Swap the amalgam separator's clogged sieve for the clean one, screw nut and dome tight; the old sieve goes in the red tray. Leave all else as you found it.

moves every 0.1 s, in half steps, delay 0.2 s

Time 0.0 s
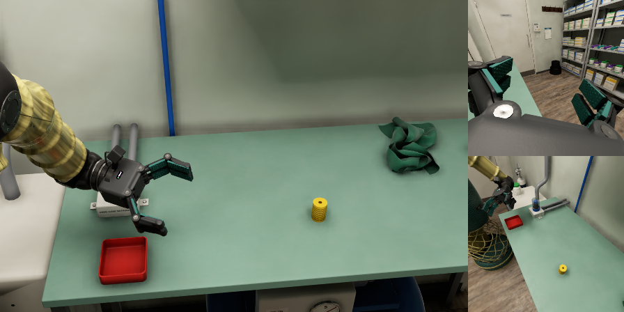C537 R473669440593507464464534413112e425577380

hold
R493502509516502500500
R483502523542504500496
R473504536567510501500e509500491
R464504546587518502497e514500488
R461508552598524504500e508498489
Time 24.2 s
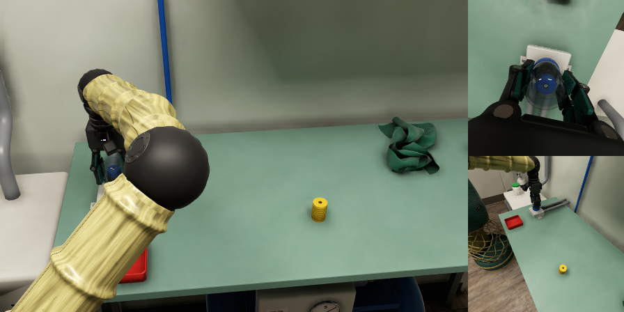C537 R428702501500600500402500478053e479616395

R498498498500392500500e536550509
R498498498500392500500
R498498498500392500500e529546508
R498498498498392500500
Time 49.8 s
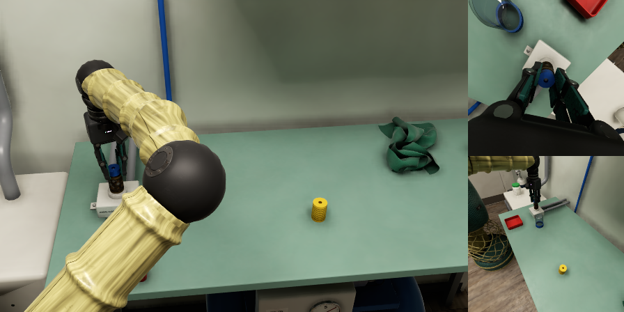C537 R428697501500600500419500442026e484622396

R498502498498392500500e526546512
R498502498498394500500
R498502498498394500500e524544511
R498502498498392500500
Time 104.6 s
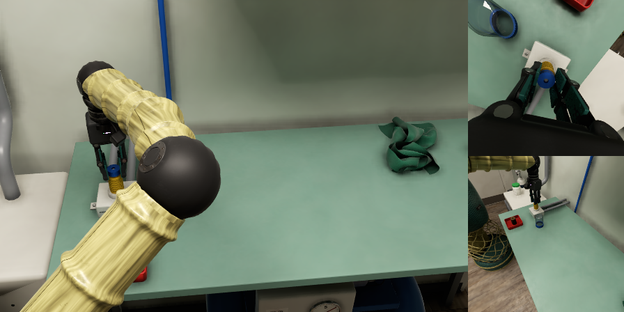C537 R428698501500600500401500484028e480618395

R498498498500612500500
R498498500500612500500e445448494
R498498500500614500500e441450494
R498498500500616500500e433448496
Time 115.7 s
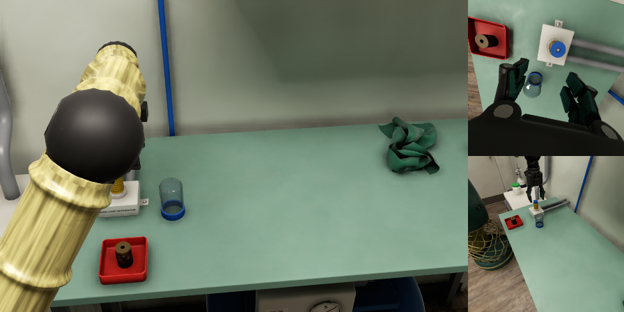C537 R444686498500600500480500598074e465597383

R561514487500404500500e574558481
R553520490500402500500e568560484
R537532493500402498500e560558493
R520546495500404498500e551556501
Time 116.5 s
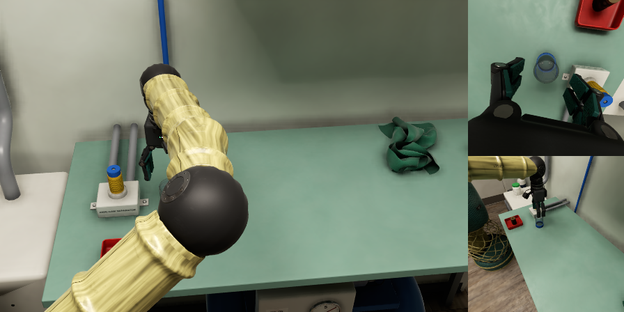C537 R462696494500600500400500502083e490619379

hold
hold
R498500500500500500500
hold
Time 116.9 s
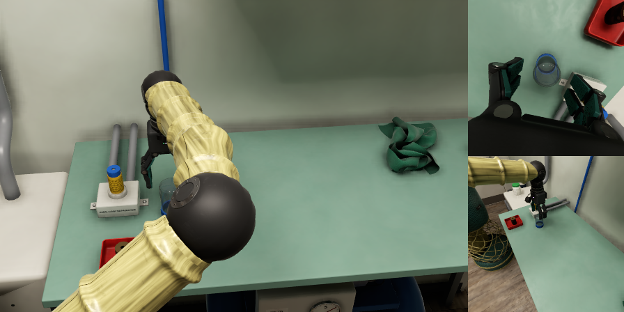C537 R462699494500600500401500487086e492621379

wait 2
R500518500
R498536500
R498550500
R498554500e510520511
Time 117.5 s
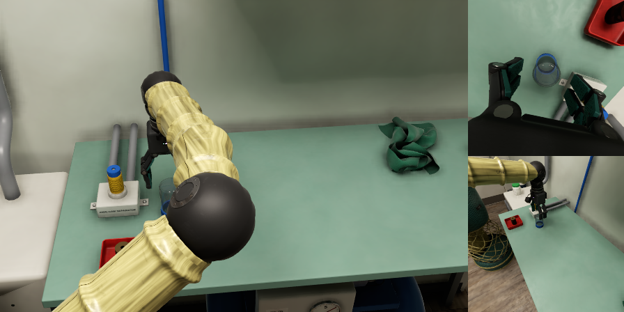C537 R462702494500600500401500487086e492622380

R498548500e510520511
R498536500e505514507
R498518500e503506504
Re500502502
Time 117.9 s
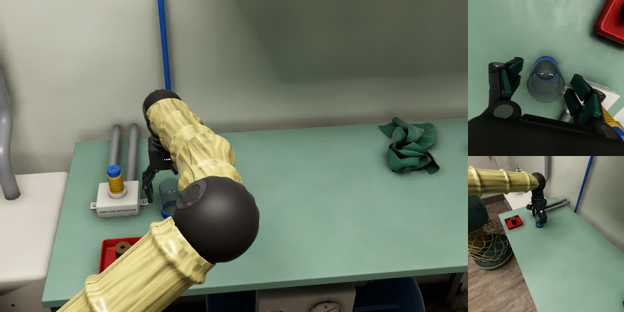C537 R462713494500600500401500487086e494626382

R498498500
R498500500500500500460
R500500500500500500460
R500498500500500500460
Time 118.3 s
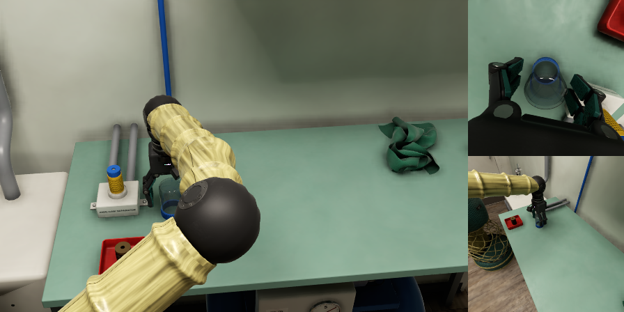C537 R461714494500600500401500487086e494626382

R500498500500500500460
R498500500500500500460
R498500500500500500490
R498500498500500500490
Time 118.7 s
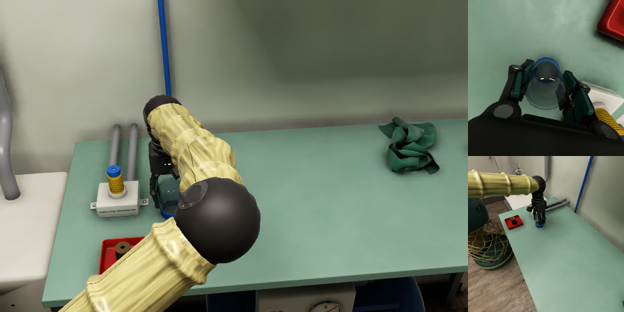C537 R462714494500600500401500487054e494626382

R500500500500500500490
R500500500
hold
hold
hold
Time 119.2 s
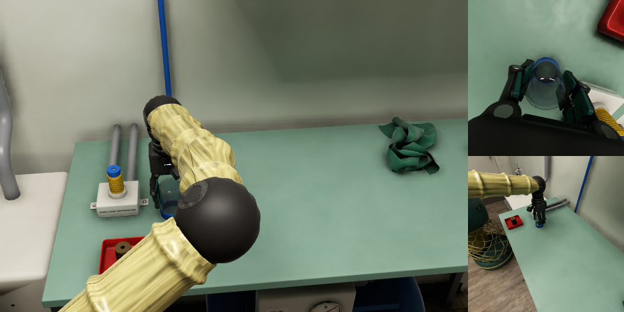C537 R461714494500600500401500487054e494626382

hold
R500480500500476500500
R500460500500448500500e509506491
R498440500500426498500e513510490
R498430500500410498500e511510490
R500424500500404500500e509510493
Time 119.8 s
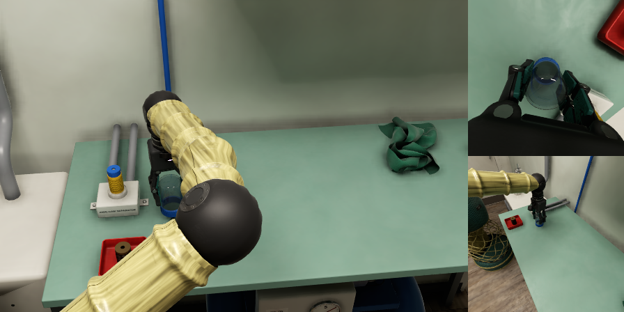C537 R461708494500600500408500461054e495627381

R500424500498402500500e507510495
R498426500498402500500e506508499
R496428503500402500500e505508503
R484436504500402500500e501506508
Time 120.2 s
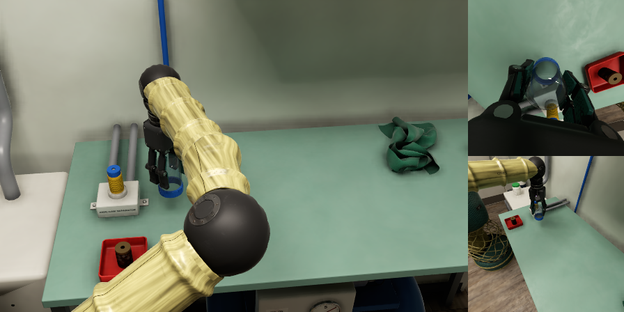C537 R461694494500600500450500414054e497629379

R473450506500402500500e497508519
R451472511500402498500e494510529
R435488513500402498500e491512538
R427494514500402500500e490514542
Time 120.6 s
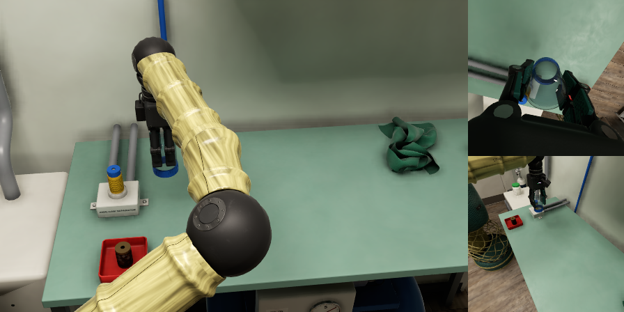C537 R458680495500600500522500403054e497631381

R425496515498402500500e488516544
R423496515498402500500e486516546
R425498515500402502500e486518546
R435506511500404502500e490524542
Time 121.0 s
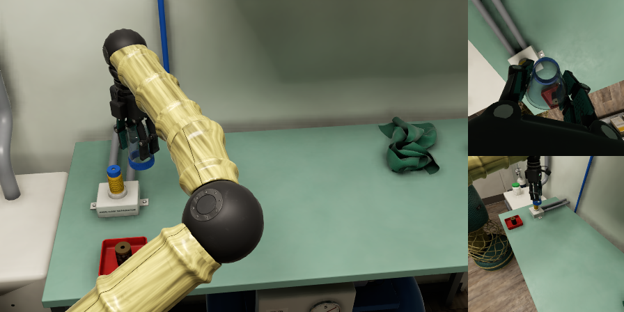C537 R443678498501600500583499444054e495633390

R451518509500408500500e495530537
R471526506500424500500e502532526
R486526502500446500500e508528513
R496518499500472502500
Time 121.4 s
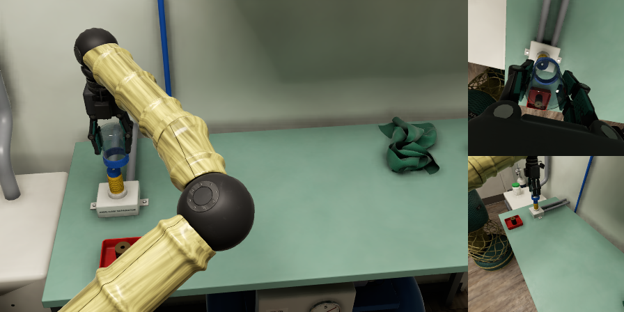C537 R428680501501600500598499522054e493640400

hold
hold
hold
hold
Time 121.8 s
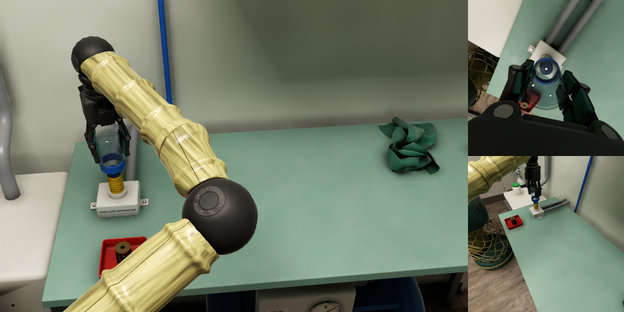C537 R428683501500600500592500539054e494643401

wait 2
R500518500
R500538500
R502556500
R500564500e511528505
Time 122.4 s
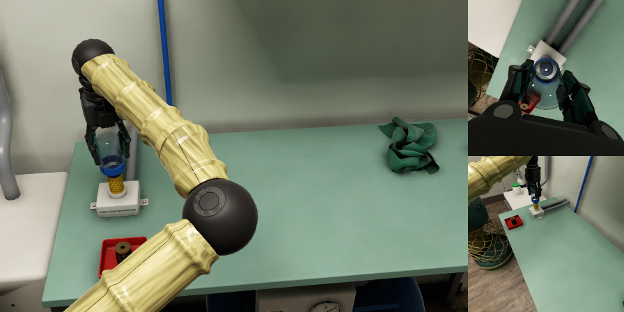C537 R428686501500600500592500539054e494643401

R500556498e509528507
R500540500e507520505
R498526500500500500500e505514503
R498520498
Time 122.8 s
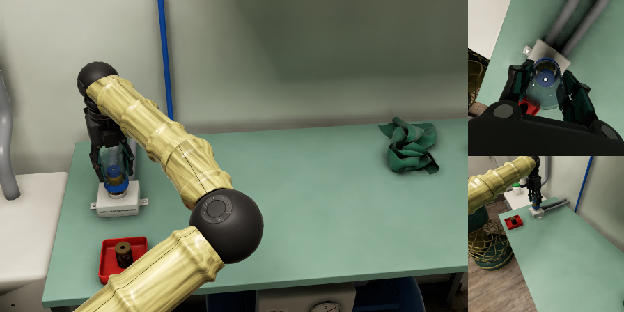C537 R428699501500600500592500539054e496648402

R500512500
R500502500
hold
hold
R500502500500532500500
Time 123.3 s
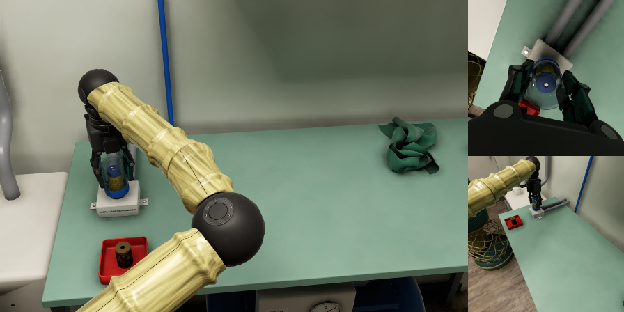C537 R428702501500600500592500539054e497650402

R500502500500568500500e493480495
R500502500500590500500
R500502500500598500500e491472493
R502502500500602500500
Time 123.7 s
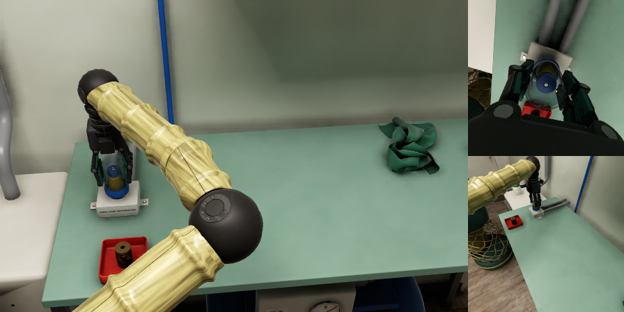C537 R428702501500600500600500497054e496646401

R502502500500606500500e487468494
R502502500500608500500
R502502500500608500500e485466492
R502502500500608500500
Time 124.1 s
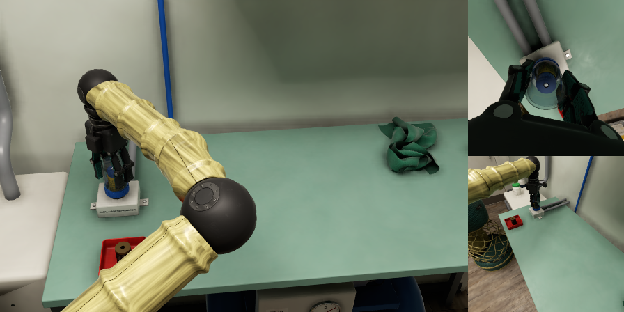C537 R427702501500600500568500427054e493639400

R504502499500606500500e481462493
R504502499500606498500e481462493
R504502499500608498500
R504502497500608498500e475458492
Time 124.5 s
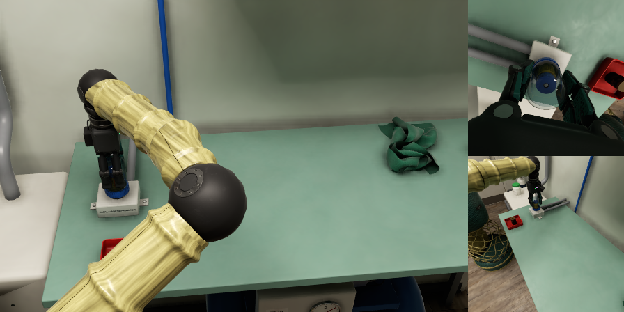C537 R427702501500600500504500400054e490633398

R504502497500608498500
R504502497500606498500e469454492
R504502497500608498500
R504502497500610498500e461450494
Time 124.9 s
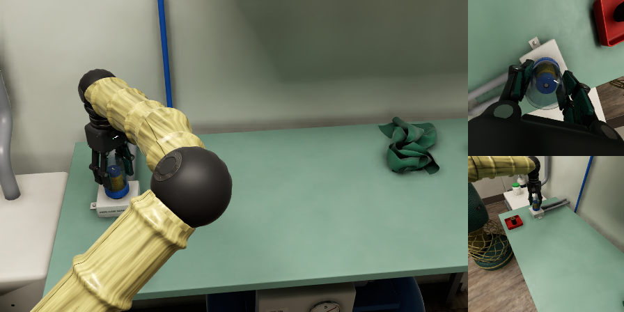C537 R427702501500600500430500429054e484624397

R501502496498612498500
R501502496498612498500e451450495
R501502496498614500500
R501502496498616500500e441448496
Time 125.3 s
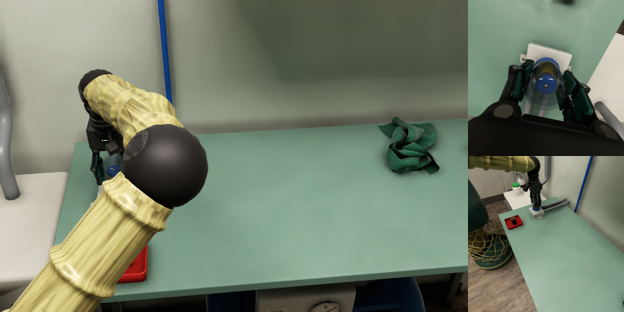C537 R428703501500600501401500515054e473611395

R499500496498616500500e435448499
R499500496498618498500e429448500
R497500496500618498500
R498500498500618498500e414450504
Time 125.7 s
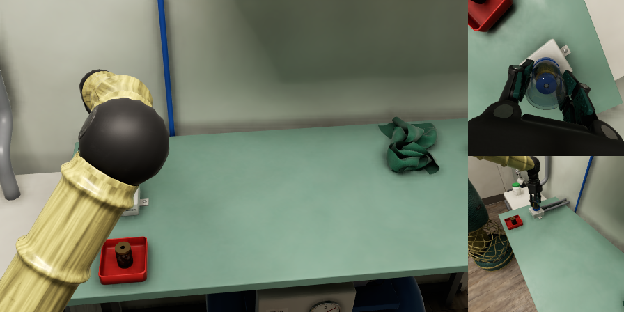C537 R428703501500600500440500580054e464602394

R498500498498618498500
R498500498498618500500e404456510
R498500500498616498500e401462512
R498500500498616498500
